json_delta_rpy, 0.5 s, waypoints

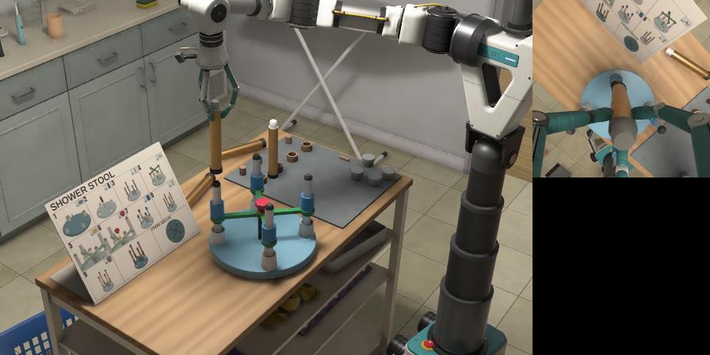R 599 -489 441, -1 0 -100, -91 -42 0, 23, tips 0 -17 197, 16 10 198, -16 10 198. Base. Camera 1709 920 1383, -57 -62 -54, -74 68 0

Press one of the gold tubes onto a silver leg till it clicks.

{"arm": {"position": {"x": 12.1, "y": 8.5, "z": -12.0}, "rotation": {"roll": -0.1, "pitch": -0.3, "yaw": 0.0}, "grip": 0.30, "thumb": {"thumb_x": 0.0, "thumb_y": 36.0, "thumb_z": -15.1}, "index": {"index_x": -49.9, "index_y": -29.2, "index_z": -31.0}, "middle": {"middle_x": 50.0, "middle_y": -29.0, "middle_z": -31.0}}, "base": {"forward": 0.1, "left": 0.0, "turn_left": 0.0}}
